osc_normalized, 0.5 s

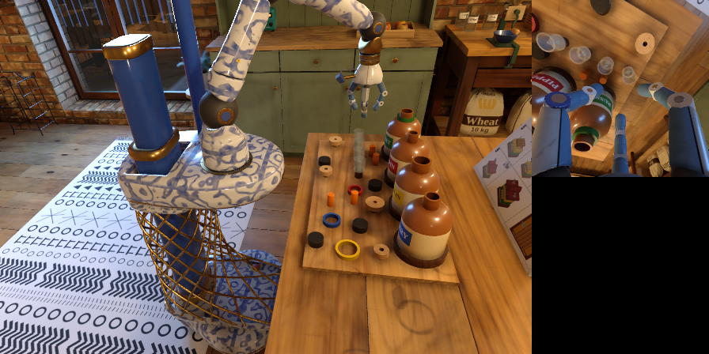R 486 222 169, 1 1 -100, 12 99 1, 57, tips 0 -36 147, 31 18 147, -31 18 147. Base. Camera 399 -843 657, -19 79 -58, 98 19 -8

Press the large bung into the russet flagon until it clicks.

[-0.497, 0.118, -0.486, 0.004, -0.005, 0.059, 0.20, 0.000, 0.000, 0.000, 0.000, 0.000, 0.000, 0.000, 0.000, 0.000, 0.000, 0.000, 0.000]
